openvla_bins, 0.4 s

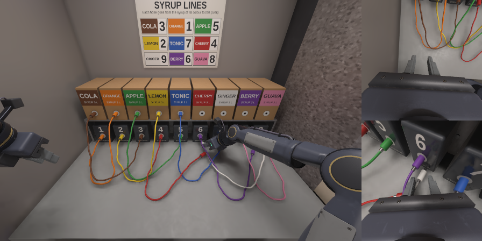R 137 125 729, -42 32 85, 80 -31 51, 34. L -386 110 394, 0 55 83, 100 0 0, 30. Base. Head 0 31. Camera 515, 0 -86 -52

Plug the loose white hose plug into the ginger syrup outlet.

121 133 140 128 128 128 78 128 128 128 128 128 128 70 128 128 128 128 128
